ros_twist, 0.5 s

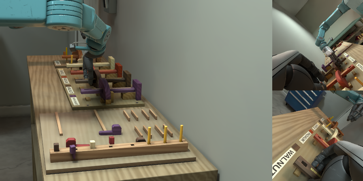R 486 -21 49, 2 4 -100, 5 100 4, 27, tips 15 26 124, 24 68 126, 7 68 125. L 522 289 164, 4 -53 -85, -6 85 -53, 5, tips 15 -37 124, 21 -56 125, 4 -57 125. Base. Camera 220 -1396 424, 30 91 -28, 95 -30 4

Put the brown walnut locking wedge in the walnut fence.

right_twist: {linear: {x: 0.000, y: 0.000, z: 0.120}, angular: {x: 0.00, y: 0.00, z: 0.00}}
right_gripper: {position: 0.027}
right_thumb: {thumb_x: 0.000, thumb_y: 0.000, thumb_z: 0.000}
right_index: {index_x: 0.000, index_y: 0.000, index_z: 0.000}
right_middle: {middle_x: 0.000, middle_y: 0.000, middle_z: 0.000}
left_twist: {linear: {x: 0.000, y: 0.000, z: 0.000}, angular: {x: 0.00, y: 0.00, z: 0.00}}
left_gripper: {position: 0.005}
left_thumb: {thumb_x: 0.000, thumb_y: 0.000, thumb_z: 0.000}
left_index: {index_x: 0.000, index_y: 0.000, index_z: 0.000}
left_middle: {middle_x: 0.000, middle_y: 0.000, middle_z: 0.000}
cmd_vel: {linear: {x: 0.000, y: 0.000}, angular: {z: 0.000}}
